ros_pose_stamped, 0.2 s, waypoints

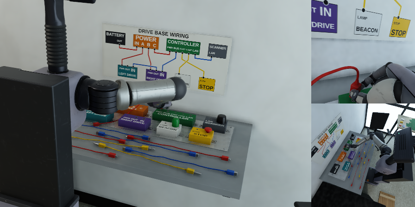R 667 -185 66, 57 41 -71, 70 -70 15, 0, tips 19 34 103, 12 55 106, 6 38 53, -8 36 46. Base. Camera -858 -626 735, 88 27 -38, 32 -95 5
pose: {position: {x: 0.6671, y: -0.1847, z: 0.0660}, orientation: {x: -0.844, y: -0.378, z: -0.371, w: 0.077}}
gripper: {position: 0.0000}
thumb: {thumb_x: 0.0187, thumb_y: 0.0342, thumb_z: 0.1027}
index: {index_x: 0.0124, index_y: 0.0548, index_z: 0.1060}
middle: {middle_x: 0.0055, middle_y: 0.0378, middle_z: 0.0526}
ring: {ring_x: -0.0084, ring_y: 0.0364, ring_z: 0.0464}
base: {forward: 0.0000, left: 0.0000, turn_left: 0.000}

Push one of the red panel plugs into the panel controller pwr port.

pose: {position: {x: 0.6663, y: -0.1831, z: 0.0630}, orientation: {x: -0.845, y: -0.378, z: -0.370, w: 0.079}}
thumb: {thumb_x: 0.0202, thumb_y: 0.0591, thumb_z: 0.0887}
index: {index_x: 0.0179, index_y: 0.0263, index_z: 0.0935}
ring: {ring_x: -0.0084, ring_y: 0.0349, ring_z: 0.0477}
base: {forward: -0.0002, left: -0.0001, turn_left: 0.000}
